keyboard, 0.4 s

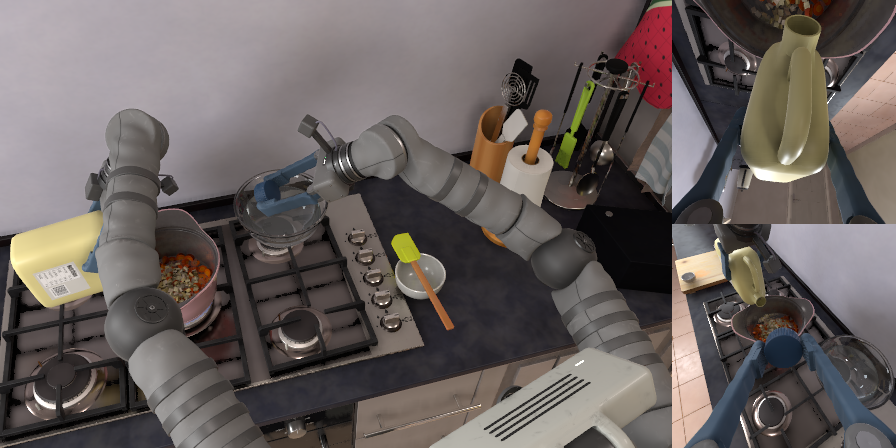R -110 763 778, -79 59 18, 13 -13 98, 43. L -440 848 732, -50 85 -18, 32 -1 -95, 86. Camera 1122, 0 73 68, 100 0 0

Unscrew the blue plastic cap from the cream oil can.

R> x6 L> d3 f1 j2 x5
